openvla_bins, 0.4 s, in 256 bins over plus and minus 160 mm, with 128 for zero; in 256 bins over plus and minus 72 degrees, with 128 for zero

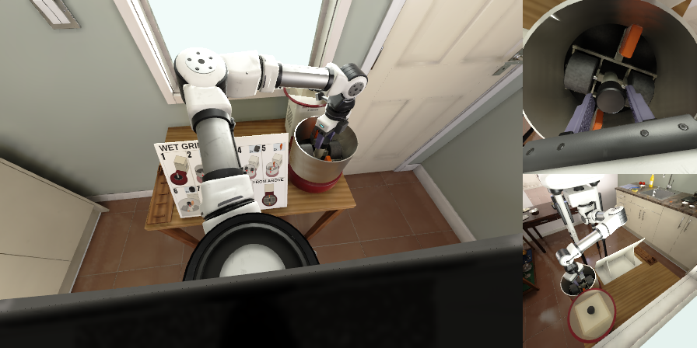R 227 -120 638, 0 53 85, 78 -53 33, 51. Base. Head -6 58. Camera 1431, 0 -53 -85

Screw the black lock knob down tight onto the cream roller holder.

128 128 128 128 89 67 117 128 128 128 128 128
